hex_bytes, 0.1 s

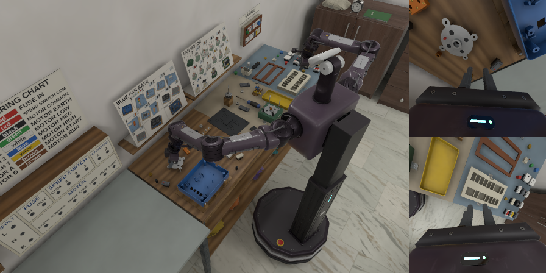R 561 1202 1614, -5 94 33, 15 -32 93, 22. L -275 1329 962, -29 95 -5, 17 0 -99, 24. Base. Camera 1440, -5 76 65, 100 6 0

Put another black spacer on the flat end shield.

800800800800800800CC370886D8668077D4822C72800800800
